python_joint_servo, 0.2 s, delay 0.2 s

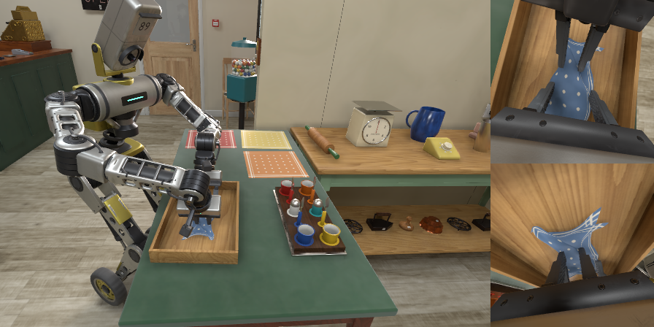R joints 83 32 -94 55 118 -84 -98, 533 -187 22, -22 42 -88, -89 -45 0, 25. L joints 59 -3 -61 72 52 -77 -3, 499 -141 22, 21 -43 -88, -90 -43 0, 65. Torso joints 288. Base. Camera 907 -696 543, -38 80 -46, 89 45 4
right.servo_j([1.457, 0.567, -1.636, 0.955, 2.061, -1.473, -1.712])
right.gripper.move(0.025)
left.servo_j([1.038, -0.056, -1.061, 1.260, 0.899, -1.345, -0.047])
left.gripper.move(0.065)
torso.move(0.288)
base.move(0.000, 0.000, 0.000)

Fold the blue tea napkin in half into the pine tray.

right.servo_j([1.440, 0.544, -1.643, 0.919, 2.055, -1.473, -1.724])
right.gripper.move(0.030)
left.servo_j([1.027, -0.062, -1.070, 1.234, 0.897, -1.329, -0.060])
left.gripper.move(0.066)
torso.move(0.286)
